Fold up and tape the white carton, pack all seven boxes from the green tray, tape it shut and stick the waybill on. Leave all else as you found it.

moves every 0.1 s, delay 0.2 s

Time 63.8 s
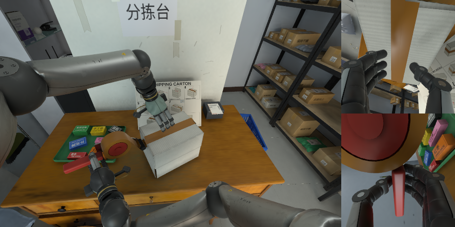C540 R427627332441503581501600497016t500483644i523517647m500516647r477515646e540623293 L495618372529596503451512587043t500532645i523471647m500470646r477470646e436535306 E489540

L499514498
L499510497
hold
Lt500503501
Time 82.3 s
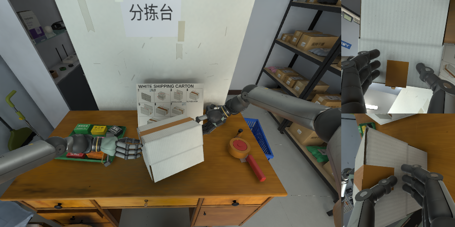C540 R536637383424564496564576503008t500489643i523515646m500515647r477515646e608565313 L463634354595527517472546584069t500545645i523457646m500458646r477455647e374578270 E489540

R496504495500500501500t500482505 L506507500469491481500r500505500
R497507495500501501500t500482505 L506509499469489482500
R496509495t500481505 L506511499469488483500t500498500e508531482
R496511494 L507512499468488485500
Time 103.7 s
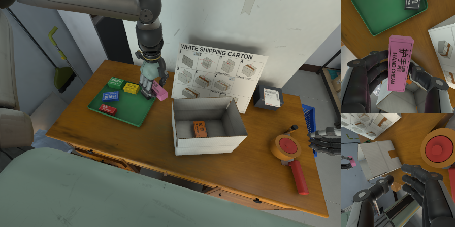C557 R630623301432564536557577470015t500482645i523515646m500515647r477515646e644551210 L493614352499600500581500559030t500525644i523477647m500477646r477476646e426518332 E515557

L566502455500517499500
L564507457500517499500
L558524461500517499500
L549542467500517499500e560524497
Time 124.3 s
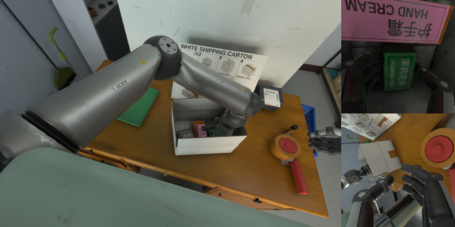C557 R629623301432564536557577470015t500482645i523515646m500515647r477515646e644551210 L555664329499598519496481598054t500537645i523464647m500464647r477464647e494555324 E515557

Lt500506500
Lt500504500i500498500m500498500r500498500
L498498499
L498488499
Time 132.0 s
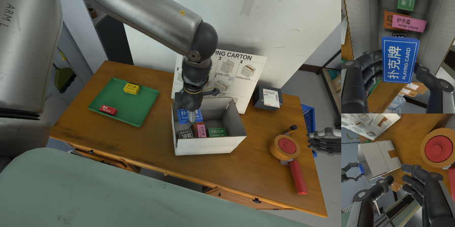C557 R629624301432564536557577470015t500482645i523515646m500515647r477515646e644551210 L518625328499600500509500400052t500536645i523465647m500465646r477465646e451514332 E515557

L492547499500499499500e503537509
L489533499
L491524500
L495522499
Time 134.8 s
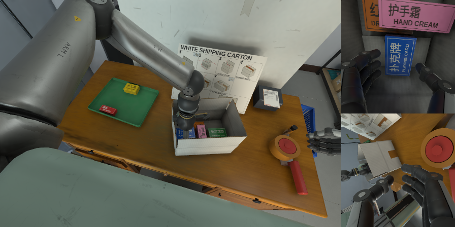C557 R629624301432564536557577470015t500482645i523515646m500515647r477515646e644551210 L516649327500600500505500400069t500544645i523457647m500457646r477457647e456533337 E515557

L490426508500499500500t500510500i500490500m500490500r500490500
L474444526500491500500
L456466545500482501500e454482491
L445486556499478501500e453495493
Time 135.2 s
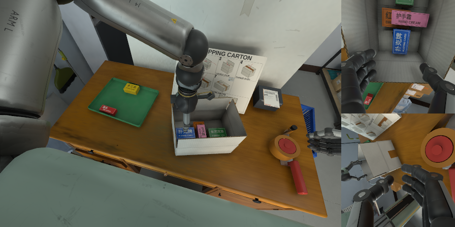C557 R629624301432564536557577470015t500482645i523515646m500515647r477515646e644551210 L513622330501600500507500400089t500554645i523447647m500447647r477447647e448518334 E515557

L442496558499477500500e457504495
L443499558500477500500
L443499558500478501500
L443500557500478501500
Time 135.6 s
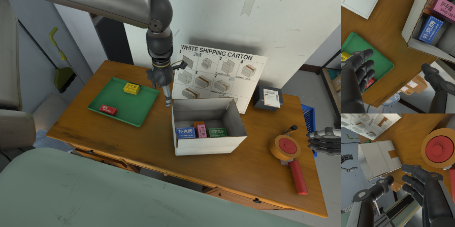C557 R630623301432564536557577470015t500482645i523515646m500515647r477515646e645551210 L490616354501600499539499408093t500556645i523445647m500445647r477445647e428514331 E515557

L443502558501478501500
L442507558501478501500
L444515557501478500500
L449530552501478500500
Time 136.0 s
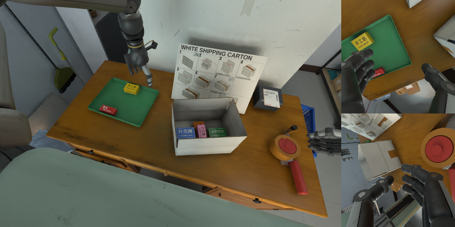C557 R630624301432564536557577470015t500482645i523515646m500515647r477515646e644551210 L462617383500600499570499429093t500556645i523445647m500445647r477445647e417520330 E515557

L455544546501478501500
L467556533501479501500
L480560520501481501500
L490551509501485500500
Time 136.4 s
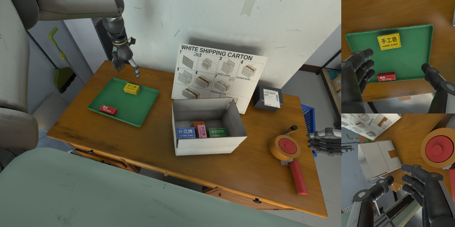C557 R630624301432564536557577470015t500482645i523515646m500515647r477515646e645551210 L445631401501600499587499451093t500556645i523445647m500445646r477445647e420530334 E515557

L497535503501491500500
L500518499501496500500
hold
hold
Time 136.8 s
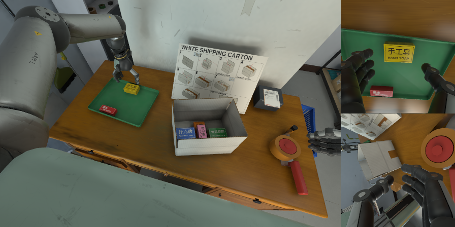C557 R630624301432564536557577470015t500482645i523515646m500515647r477515646e645551209 L441650405500600499595499469093t500556645i523445647m500445646r477445647e426546337 E515557

L500499499501500500500
hold
hold
L500510499
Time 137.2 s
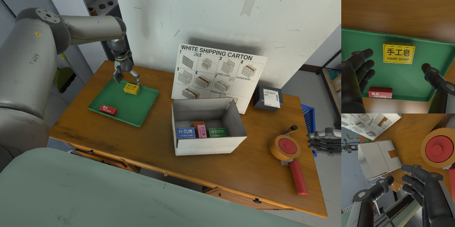C557 R630624301432564536557577470015t500482645i523515646m500515647r477515646e644551210 L441651405500600500595500469093t500556645i523445647m500445646r477445647e426547337 E515557

L501520499500499500500
L500526499
L500526500
L499525499
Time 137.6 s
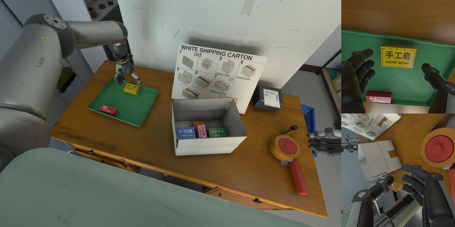C557 R630624301432564536557577470015t500482645i523515646m500515647r477515646e645551210 L441658405500600500595500470093t500556645i523445647m500445646r477445647e429552338 E515557

L499521498t500496500i500502500m500502500r500502500
L499512498t500492500i500505500m500506500r500505500
L499504498t500489500i500508500m500509500r500508500
Lt500490500i500511500m500511500r500511500
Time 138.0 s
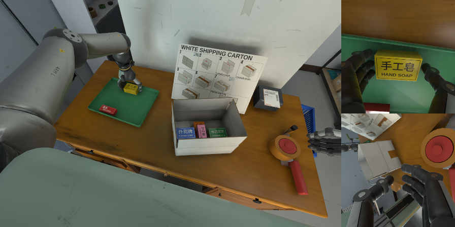C557 R630624301432564536557577470015t500482645i523515646m500515647r477515646e644551210 L441667405500600500595500470091t500555645i523446647m500446646r477446647e432558338 E515557

Li500510500m500505500r500510500
Lt500505500i500505500m500500501r500501500
Lt500500501i500501500m500502500r500501500
L499499499t500492500i500503500m500506500r500504500
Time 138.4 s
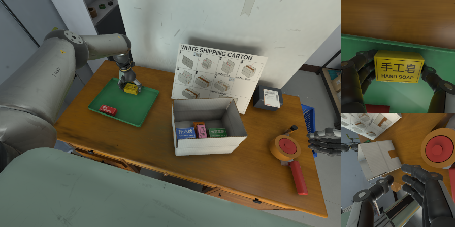C557 R630624301432564536557577470015t500482645i523515646m500515647r477515646e645551210 L441667405500600500595500470078t500549645i523454647m500453647r477454647e432559338 E515557

L499497499t500483500i500505500m500510500r500508500
L499487499t500485499m500507500
L499474499500499500500t500483498i500510499m500511499r500511499
L500456498500494500500
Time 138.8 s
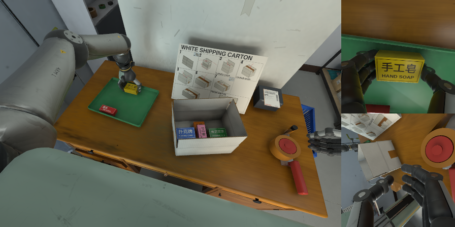C557 R630624301432564536557577470015t500482645i523515646m500515647r477515646e644551209 L441665405500600500595500470075t500548645i523454647m500455647r477454647e431558338 E515557

L502440496500488500500m500512499
L508429493500483500500i500509500
L517427487500479500500
L531433478500476500500
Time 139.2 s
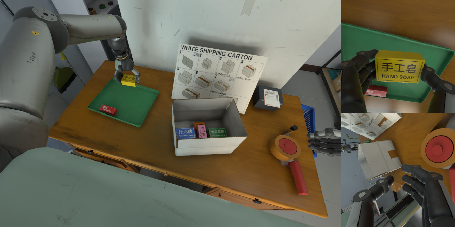C557 R630624301432564536557577470015t500482645i523515646m500515647r477515646e645551209 L443642404500600500599500486075t500548645i523456646m500456646r477455646e423542336 E515557

L543444469499475500500
L553460463499476500500e507473496
L560474459499476500500e517475499
L564487455499476501500e524483502
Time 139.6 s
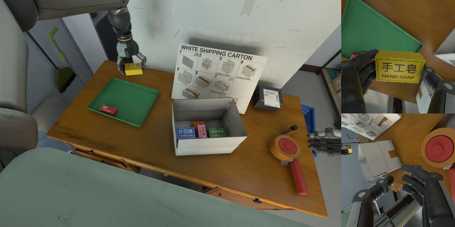C557 R630624301432564536557577470015t500482645i523515646m500515647r477515646e645551210 L461618393500600501598499521074t500548645i523456647m500456646r477455646e419528333 E515557

L565494454499476500500e529486503
L565499454499476500500e533491504
L564499454500476499500e539493504
L563499455500476499500e543495503
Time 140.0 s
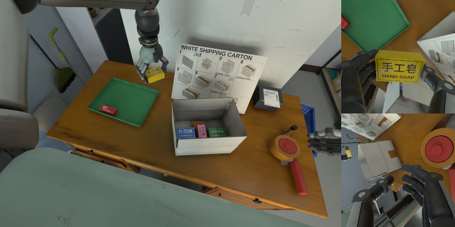C557 R630624301432564536557577470015t500482645i523515646m500515647r477515646e644551210 L485615376499600501586500551074t500548645i523456647m500456646r477455646e426522333 E515557

L564499455500476499500e548498502
L565499454499476499500e554497499
L564499455499476500500e557499495
L563501456500476500500e558506493
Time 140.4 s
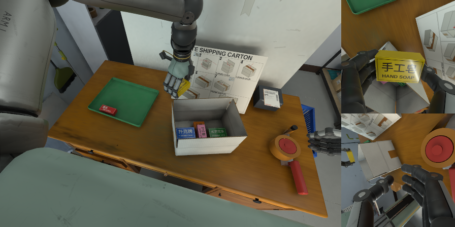C557 R630624301432564536557577470015t500482645i523515646m500515647r477515646e644551210 L517615354500600500559500580074t500548645i523456647m500456646r477456646e450519334 E515557

L562506456500476499500e560506488
L558520459500476499500e559513486
L550536464500476499500e554529488
L533553475500477499500e540542493
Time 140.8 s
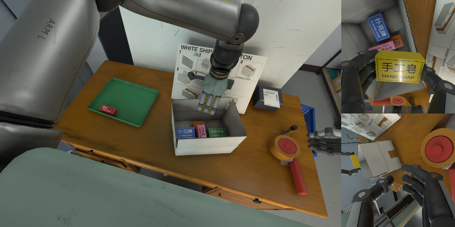C557 R629624301432564536557577470015t500482645i523515646m500515647r477515646e644551210 L541617338499600500532500595074t500548645i523456647m500456646r477456646e469520331 E515557

L518561487500479499500e527550497
L510554496500485499500e517547498
L508541499500492499500
L505530500
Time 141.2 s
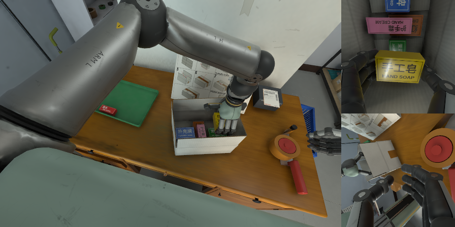C557 R629624301432564536557577470015t500482645i523515646m500515647r477515646e644551210 L555643329499600500498500600074t500548645i523456647m500456646r477456646e488540327 E515557

L501522499
L499520499
L498518499500500500500
L498510500
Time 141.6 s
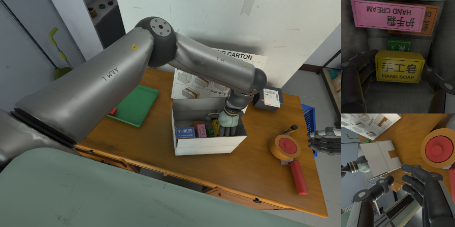C557 R629623301432564536557577470015t500482645i523515646m500515647r477515646e644551210 L557654329500600500496500600074t500548645i523456647m500456646r477456646e491548326 E515557

hold
hold
hold
hold
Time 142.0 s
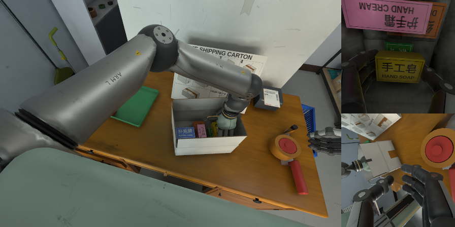C557 R629623301432564536557577470015t500482645i523515646m500515647r477515646e644551210 L557657329500600500496500600074t500548645i523456647m500456646r477456646e491550326 E515557

hold
Lt500491500i500504500m500505500r500505500
L499499499t500499500i500500501m500500501r500500501
Lt500501500i500499500m500499500r500499500
hold
Lt500501500i500499500m500499500r500499500
Lt500501500i500499500m500499500r500499500
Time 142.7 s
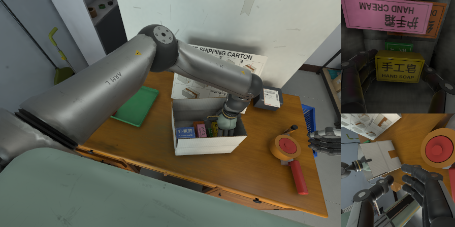C557 R629623301432564536557577470015t500482645i523515646m500515647r477515646e644551210 L557657329500600500496500600078t500550645i523454647m500454647r477454647e492550325 E515557

Lt500505500i500495500m500495500r500495500
Lt500506500i500494500m500494500r500494500
Lt500505500
Lt500501500
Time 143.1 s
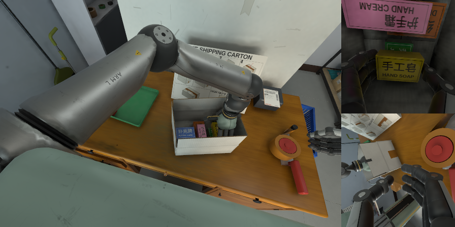C557 R629623301432564536557577470015t500482645i523515646m500515647r477515646e644551210 L557657329500600500496500600082t500552645i523452647m500452647r477452647e492550325 E515557

hold
hold
L498493500
L498482500
L495465501500503500500t500503500i500497500m500497500r500497500
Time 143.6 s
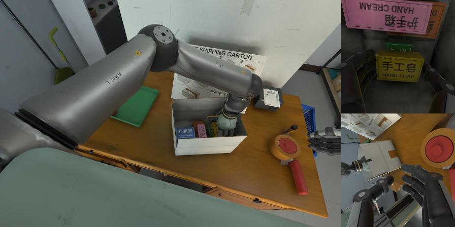C557 R629623301432564536557577470015t500482645i523515646m500515647r477515646e644551210 L557656329500600500496500600088t500554645i523448647m500448647r477448647e491550326 E515557

L490449501500509500500t500506500i500493500m500493500r500494500
L479438505500515500500t500507500i500492500m500492500r500493500
L466436509500520500500e466450509
L451444513500523500500
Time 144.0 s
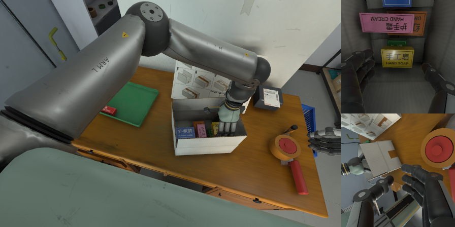C557 R629623301432564536557577470015t500482645i523515646m500515647r477515646e644551210 L553636330500600500508500600098t500558645i523443647m500443647r477443647e484536329 E515557

L437457517500525500500
L428472520499525500500
L423485521499524501500
L423495521500524501500e434488500
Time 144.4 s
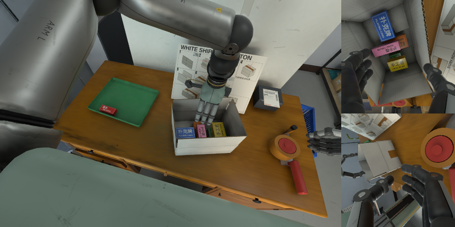C557 R629624301432564536557577470015t500482645i523515646m500515647r477515646e644551210 L528618338501600501542499591103t500561645i523440647m500440647r477441647e458520334 E515557

L422498521500525501500e434489494
L423499520500524500500e435492489
L423500520500524500500
L423500520500524501500
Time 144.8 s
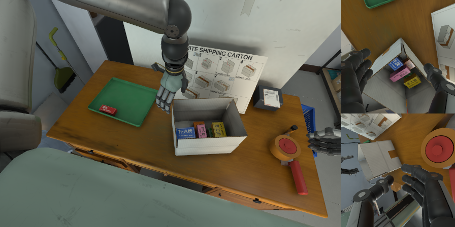C557 R629624301432564536557577470015t500482645i523515646m500515647r477515646e644551210 L500616346500600501569499572103t500561645i523440647m500440647r477441647e436515333 E515557

L423499521500524501500
L423499521500524501500e449504476
L423501521500524501500e453509475
L424505521500525500500e455519476
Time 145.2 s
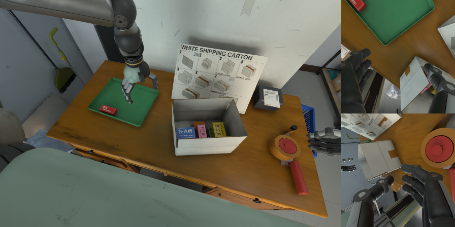C557 R630624301432564536557577470015t500482645i523515646m500515647r477515646e645551210 L467616355501600500590499544103t500561645i523440647m500440647r477441647e408516325 E515557

L424512521500525501500e463521479
L430525519500524501500e472526485
L438540517500524501500e478535491
L451553513501524501500e487538498
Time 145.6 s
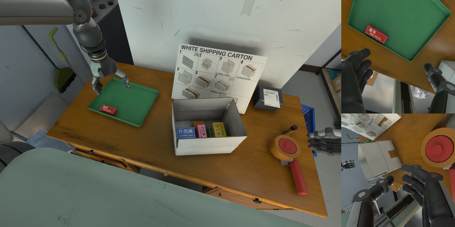C557 R630623301432564536557577470015t500482645i523515646m500515647r477515646e645551210 L435620364501600500600499509103t500561645i523440647m500440647r477441647e389522314 E515557

L468559509501522500500e495535503
L483553504501518500500e502529507
L493540501501513501500e505520508
L499523500501508500500
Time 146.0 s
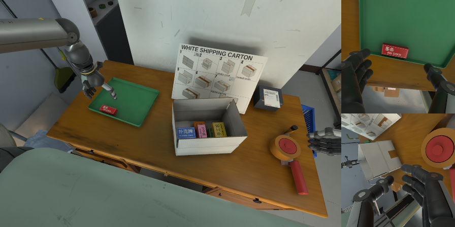C557 R630623301432564536557577470015t500482645i523515646m500515647r477515646e645551210 L415646369500600499596499473103t500561645i523440647m500440647r477441647e382540312 E515557

L501510499
hold
hold
L500499500
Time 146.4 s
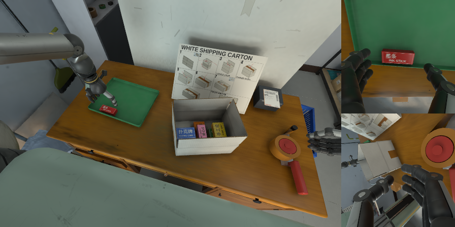C557 R630624301432564536557577470015t500482645i523515646m500515647r477515646e645551210 L415652369500600500594500466103t500561645i523440647m500440647r477441647e383543313 E515557

L499504497
L497512491
L496521488
L496526491
L498527494e503517503
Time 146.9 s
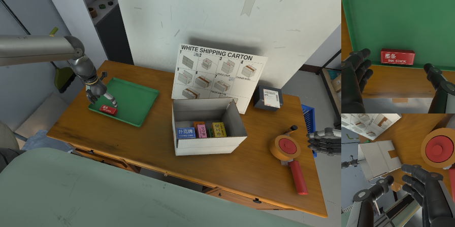C557 R630624301432564536557577470015t500482645i523515646m500515647r477515646e645551210 L414655368500600500594500466103t500561645i523440647m500440647r477441647e382544313 E515557

L499525497501500500500
L499518498
L499513498t500496500m500501500r500504501
Lt500493500i500504500m500504500r500509502
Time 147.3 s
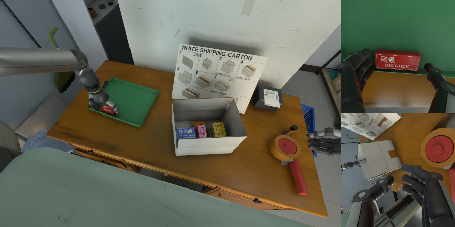C557 R630624301432564536557577470015t500482645i523515646m500515647r477515646e645551211 L414665366499600501594502466103t500561645i523440647m500440647r477438645e383550315 E515557

Lt500490500i500507500m500508500r500514502
Lt500490500i500510500m500510500r500517503
Lt500493500i500511500m500511500r500512503
Li500504500m500499500r500512503
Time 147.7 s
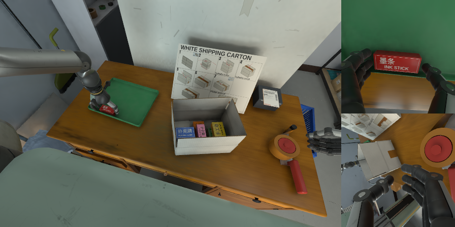C557 R629624302432564536557577470015t500482645i523515646m500515647r477515646e644551211 L413666367495600501594505467092t500554645i523444647m500445647r477438644e384550316 E515557

Lt500508500i500498500m500498500r500512503
hold
hold
hold
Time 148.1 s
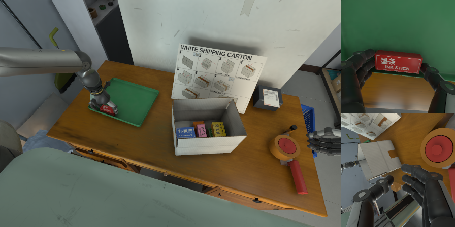C557 R630624302432564536557577470015t500482645i523515646m500515647r477515646e644551211 L413666367495600501594505466092t500556645i523447647m500446647r477439644e384550316 E515557

hold
Lt500497500r500507503
Lt500490500i500503500m500503500r500511503
Lt500483500i500506500m500507500r500514503
Lt500480500i500509500m500509500r500517503
hold
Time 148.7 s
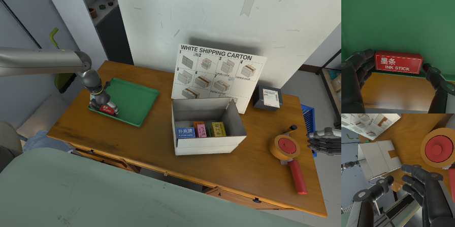C557 R630624302432564536557577470015t500482645i523515646m500515647r477515646e644551211 L413666367495600501594505466093t500557645i523446647m500446647r477438644e384550316 E515557

L499507498m500508500r500517503
L499502498m500509501
L500496498t500486499i500509500r500518503
L500491498m500510500
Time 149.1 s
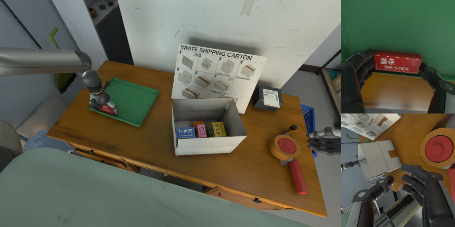C557 R630624302432564536557577470015t500482645i523515646m500515647r477515646e644551211 L413666367495600501594505466085t500550645i523447647m500447647r477440644e384550316 E515557

L500488497t500485499i500511500m500512500r500508501
L500490498r500506500
hold
hold
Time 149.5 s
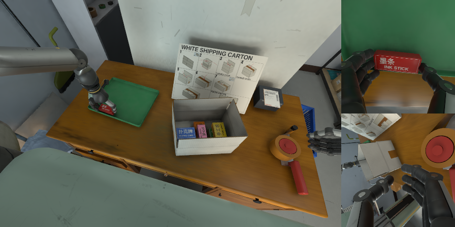C557 R630624301432564536557577470015t500482645i523515646m500515647r477515646e645551210 L414663365499600500594501466085t500549645i523447647m500447647r477455646e382549312 E515557

hold
hold
hold
hold
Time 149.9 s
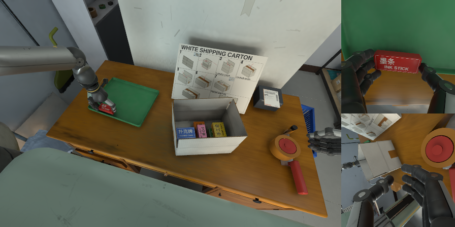C557 R630624301432564536557577470015t500482645i523515646m500515647r477515646e645551210 L414662365500600500594500466085t500549645i523447646m500447647r477459646e381549312 E515557

hold
L500499499
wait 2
L500488499
L500474499
L503456499500503501500
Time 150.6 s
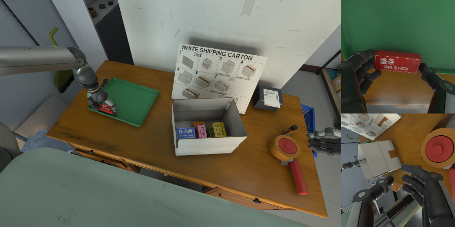C557 R630624301432564536557577470015t500482645i523515646m500515647r477515646e645551210 L414661365500600500594500466085t500549645i523447646m500447647r477459646e381549312 E515557

L507442498500507501500
L519434497500511500500
L532433495499513500500e507474505
L548443493499514500500e520465516
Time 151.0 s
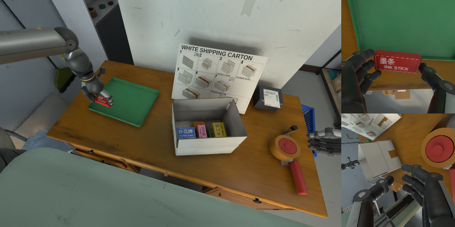C557 R630624301432564536557577470015t500482645i523515646m500515647r477515646e645551210 L416641365500600501592501460085t500549645i523447646m500447647r477459646e378544308 E515557

L561455491499514500500e531460523
L569472488499514501500e539467528
L574484485500514500500e545476530
L575493480500514500500e546483529
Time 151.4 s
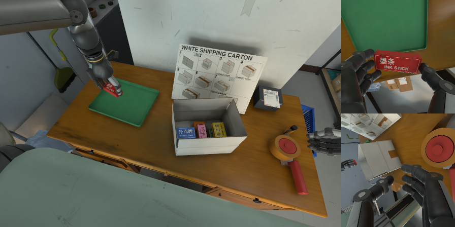C557 R630624301432564536557577470015t500482645i523515646m500515647r477515646e645551210 L443618361500600501580501440085t500549645i523447646m500447647r477459646e389527316 E515557

L574497477500513499500e550488528
L573500474499513499500e554491526
L572500471499514499500e558493523
L570500467500514499500e560496519
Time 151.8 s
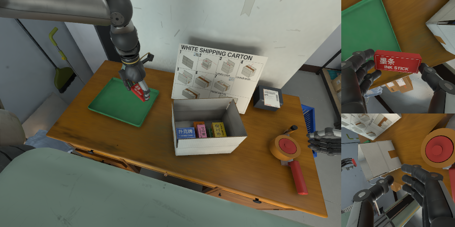C557 R630624301432564536557577470015t500482645i523515646m500515647r477515646e645551210 L476616352499600501566501425085t500549645i523447646m500447647r477459646e411520328 E515557

L569499464500514499500e562496514
L567500462500514499500e564497509
L563506462500514499500e564503506
L550528468499514499500e557516506
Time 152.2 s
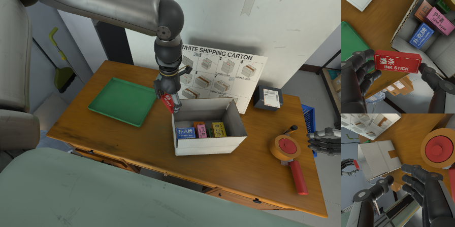C557 R630624301432564536557577470015t500482645i523515646m500515647r477515646e644551210 L506616337499600501548501412085t500549645i523447646m500447647r477459646e437518334 E515557

L533551478499513499500
L515563489500512499500
L502561497500511499500
L492548500
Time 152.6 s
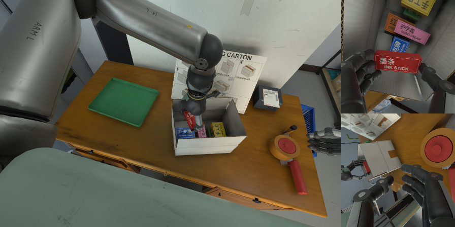C557 R629624301432564536557577470015t500482645i523515646m500515647r477515646e644551210 L523635327499600500530500405085t500549645i523447646m500447647r477459646e458529337 E515557

L487534500501502499500
L490525499e496521503
L495519499e498519502
L498511500
